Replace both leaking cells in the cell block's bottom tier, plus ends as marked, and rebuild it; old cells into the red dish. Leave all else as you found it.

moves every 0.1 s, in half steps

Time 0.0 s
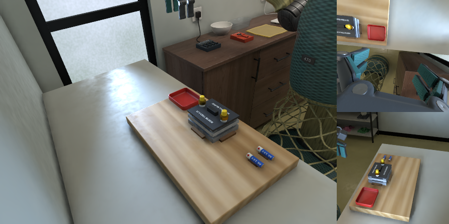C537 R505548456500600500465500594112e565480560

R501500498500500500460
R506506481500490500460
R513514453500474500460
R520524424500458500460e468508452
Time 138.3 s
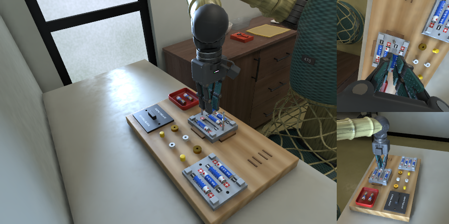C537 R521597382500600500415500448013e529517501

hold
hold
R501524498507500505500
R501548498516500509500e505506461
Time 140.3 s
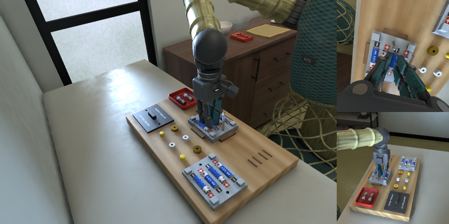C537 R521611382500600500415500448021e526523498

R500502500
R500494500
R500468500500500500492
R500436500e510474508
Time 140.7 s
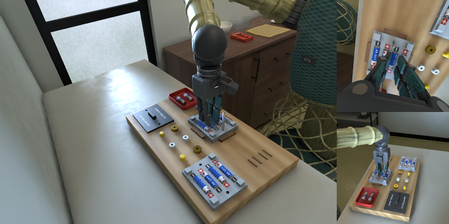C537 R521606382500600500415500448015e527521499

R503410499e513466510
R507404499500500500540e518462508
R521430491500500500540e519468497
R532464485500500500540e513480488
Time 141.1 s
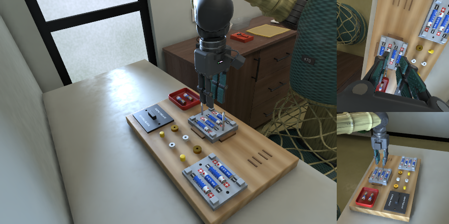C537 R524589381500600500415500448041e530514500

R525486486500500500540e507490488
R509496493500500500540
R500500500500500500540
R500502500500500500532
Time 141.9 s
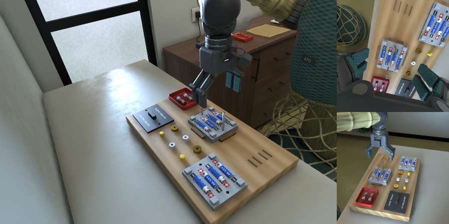C537 R526588380500600500415500448112e531512499

hold
hold
hold
hold
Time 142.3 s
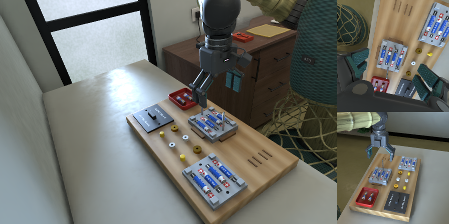C537 R526588380500600500415500448112e531512499

hold
hold
hold
hold
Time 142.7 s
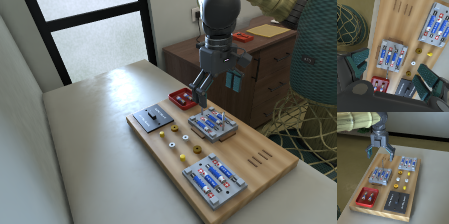C537 R526588380500600500415500448112e531512499

hold
hold
hold
hold
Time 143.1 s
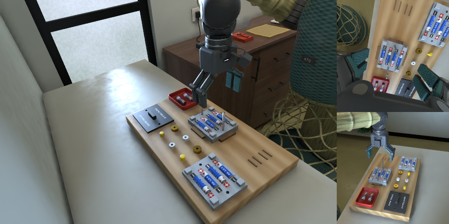C537 R526588380500600500415500448112e531512499

hold
hold
hold
hold
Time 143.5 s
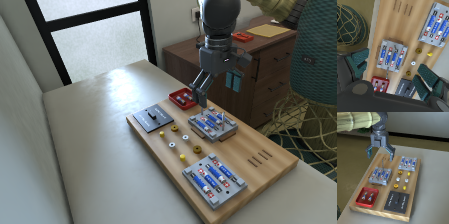C537 R526588380500600500415500448112e531512499

hold
hold
hold
hold
R494500472
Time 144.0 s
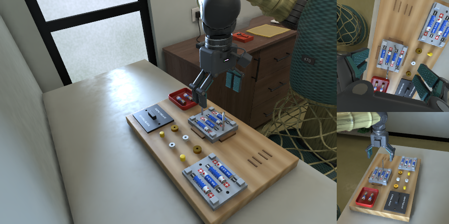C537 R526588379500600500415500448112e531512499

R488500441
R485504416e509522419
R482504406e511530409
R481502404e519530402
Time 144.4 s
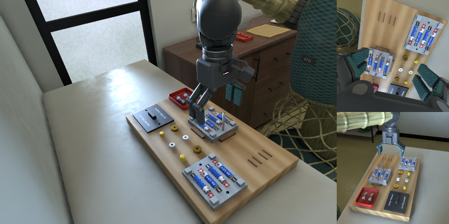C537 R522589361500600500415500448112e533517483

R480502401e524530400
R480502401e530532400
R479508403e533538399
R483526415499502502500e529546408
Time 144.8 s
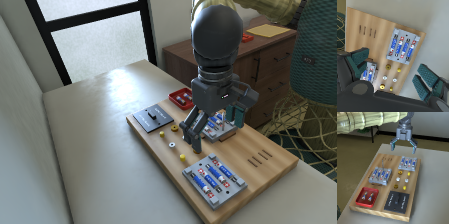C537 R517590340501600500415501448112e539524460

R486544429
R491552458499500502500
R496546483
R498526499
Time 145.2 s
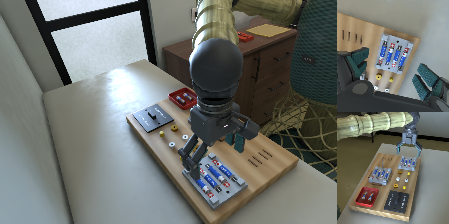C537 R516600332500600501415501448112e542533449

hold
hold
hold
R500528500
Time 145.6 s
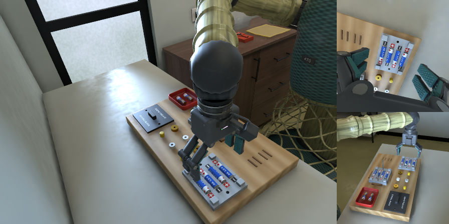C537 R515601332500600500415500448112e542533449

R501556498
R499568497e488536497
R499562497e487538499
R500550500e492526499
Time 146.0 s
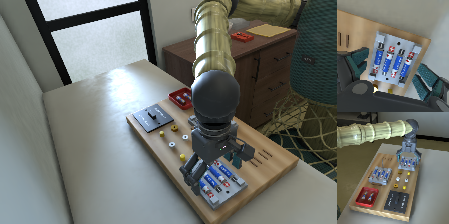C537 R515615332500600500414500448112e540540449

R502534501
R502516501
R500504500
hold
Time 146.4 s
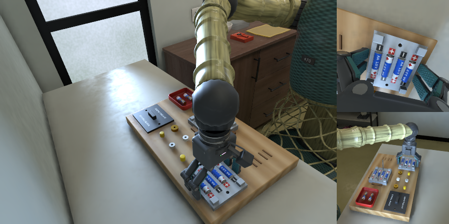C537 R515618332500600500414500448112e540541449

R500500500500500500484
hold
hold
hold
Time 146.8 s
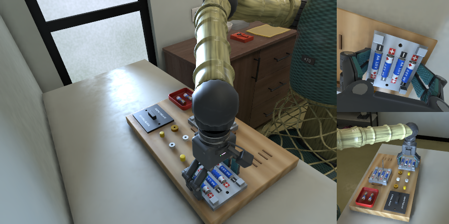C537 R515618332500600500414500448104e540542448

hold
R500498500500500500492
hold
hold
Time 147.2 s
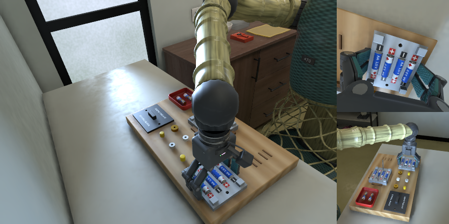C537 R515618332500600500414500448104e540541448

hold
hold
R502498501
hold
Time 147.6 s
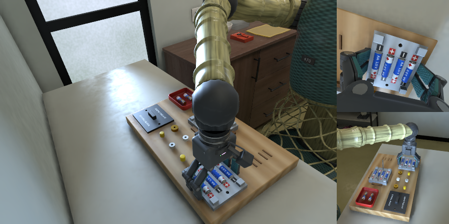C537 R516618332500600500415500448104e540541449

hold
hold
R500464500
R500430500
